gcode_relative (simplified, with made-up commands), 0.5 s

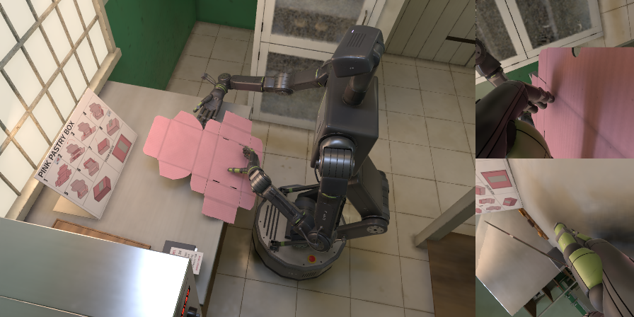R 567 -144 905, -3 78 62, 28 60 -75, 27, tips 56 104 74, 27 141 100, 4 150 106, -18 145 97, -40 124 85. L 374 48 805, 83 -31 -46, 41 90 14, 96, tips 15 11 123, 21 -105 125, 4 -105 125, -12 -105 122, -28 -102 104. Base. Camera 251 890 2075, 8 -56 -83, -98 -21 4

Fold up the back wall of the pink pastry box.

T1 G91 G1 X-5.1 Y58.6 Z2.3 A-0.4 B-6.6 C3.5 S27.1
T2 G91 G1 X-0.4 Y0.1 Z-0.6 A0.2 B-0.2 C0.0 S96.0
